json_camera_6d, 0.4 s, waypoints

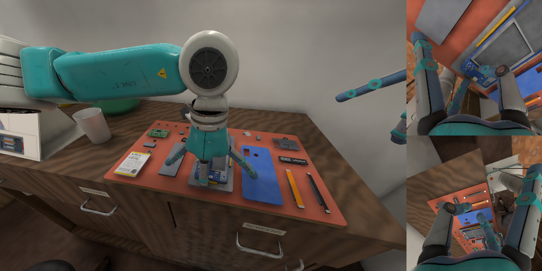R 275 -2 178, -1 79 61, -97 15 -21, 16, tips 0 -15 123, 96 0 109, 0 15 123, -96 0 109. L 10 79 301, 0 80 60, 21 -59 78, 27, tips 0 20 123, 92 0 113, 0 -20 124, -96 0 108. Base. Camera 292, 0 -80 -60
{"right": {"position": [0.275, -0.002, 0.178], "rotation": [0.259, 0.590, -0.765, -0.966, 0.154, -0.208], "gripper": 0.016, "thumb": [0.000, -0.015, 0.123], "index": [0.096, 0.000, 0.109], "middle": [0.000, 0.015, 0.123], "ring": [-0.096, 0.000, 0.109]}, "left": {"position": [0.010, 0.079, 0.301], "rotation": [-0.978, -0.123, 0.169, 0.209, -0.587, 0.782], "gripper": 0.027, "thumb": [0.000, 0.020, 0.123], "index": [0.092, 0.000, 0.113], "middle": [0.000, -0.020, 0.124], "ring": [-0.096, 0.000, 0.108]}, "base": [0.000, 0.000, 0.000]}

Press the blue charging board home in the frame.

{"right": {"position": [0.275, -0.002, 0.178], "rotation": [0.259, 0.590, -0.765, -0.966, 0.154, -0.208], "gripper": 0.016, "thumb": [0.000, -0.015, 0.123], "index": [0.097, 0.000, 0.109], "middle": [0.000, 0.014, 0.124], "ring": [-0.097, 0.000, 0.109]}, "left": {"position": [0.016, 0.077, 0.302], "rotation": [-0.978, -0.124, 0.168, 0.209, -0.588, 0.782], "gripper": 0.028, "thumb": [0.000, 0.021, 0.123], "index": [0.095, 0.000, 0.110], "middle": [0.000, -0.021, 0.124], "ring": [-0.096, 0.000, 0.108]}, "base": [0.000, 0.000, 0.000]}
